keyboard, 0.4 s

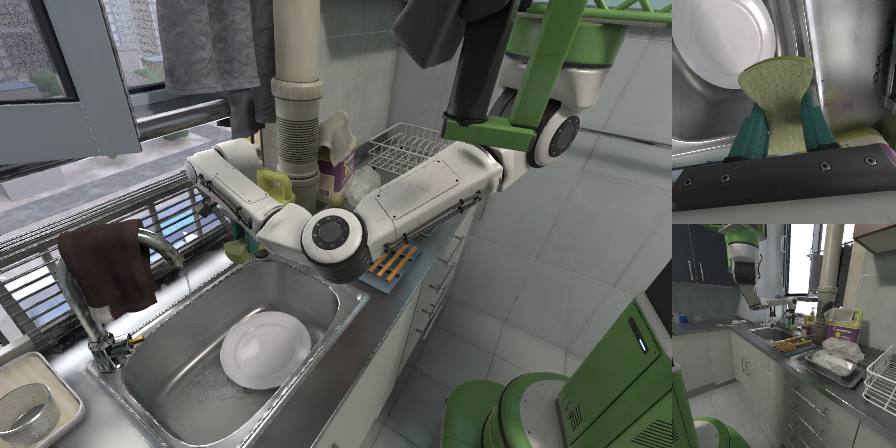R -193 524 660, 1 100 0, -79 1 61, 36. Base. Camera 780, 3 57 82, 100 -6 0

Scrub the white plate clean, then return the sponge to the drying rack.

> a39 f32 w54 q3 x2
